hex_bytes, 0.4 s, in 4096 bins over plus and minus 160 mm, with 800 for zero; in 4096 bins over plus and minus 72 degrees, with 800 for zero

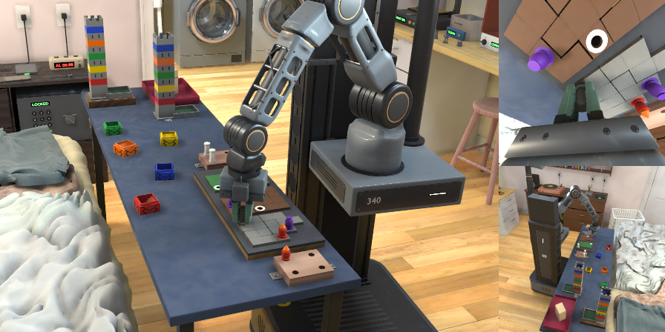R 7 666 1184, 0 100 0, 99 0 -16, 15. Base. Camera 707, 1 42 91, 100 -3 0

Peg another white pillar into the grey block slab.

8017FE868800800800FEF800800800
